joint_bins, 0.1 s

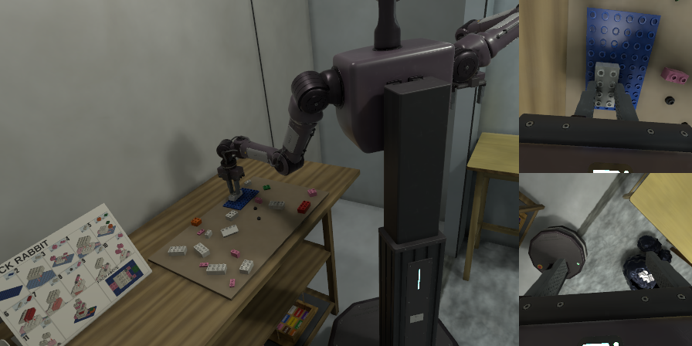R joints 0 113 -14 107 -70 18 108, 369 -491 299, 0 0 -100, 0 -100 0, 110. L joints 23 12 27 64 41 -89 70, 474 508 62, 0 0 -100, -64 -77 0, 25. Torso joints 856. Base. Camera -957 487 864, 89 -6 -46, -15 -98 -15

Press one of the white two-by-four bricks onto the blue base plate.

128 128 128 128 128 128 128 255 128 128 128 128 128 128 128 33 128 128 128 128
